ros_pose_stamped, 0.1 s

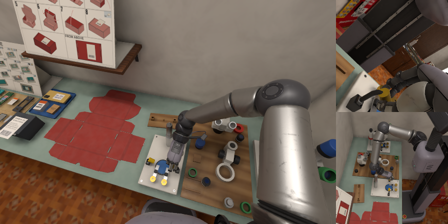R 286 -6 89, -25 11 -96, -91 30 27, 13, tips 12 25 105, 20 51 106, 5 51 106, -9 36 48. Base. Camera 124 5 682, 59 5 -81, 8 -100 0
pose: {position: {x: 0.2858, y: -0.0059, z: 0.0888}, orientation: {x: 0.578, y: -0.804, z: -0.116, w: 0.071}}
gripper: {position: 0.0131}
thumb: {thumb_x: 0.0122, thumb_y: 0.0254, thumb_z: 0.1045}
index: {index_x: 0.0199, index_y: 0.0510, index_z: 0.1057}
middle: {middle_x: 0.0051, middle_y: 0.0512, middle_z: 0.1055}
ring: {ring_x: -0.0086, ring_y: 0.0358, ring_z: 0.0477}
base: {forward: 0.0000, left: 0.0000, turn_left: 0.000}

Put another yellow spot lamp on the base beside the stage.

pose: {position: {x: 0.2856, y: -0.0063, z: 0.0866}, orientation: {x: 0.578, y: -0.804, z: -0.116, w: 0.071}}
gripper: {position: 0.0102}
thumb: {thumb_x: 0.0130, thumb_y: 0.0254, thumb_z: 0.1045}
index: {index_x: 0.0199, index_y: 0.0509, index_z: 0.1067}
middle: {middle_x: 0.0051, middle_y: 0.0503, middle_z: 0.1055}
ring: {ring_x: -0.0085, ring_y: 0.0359, ring_z: 0.0476}
base: {forward: 0.0001, left: 0.0000, turn_left: 0.000}
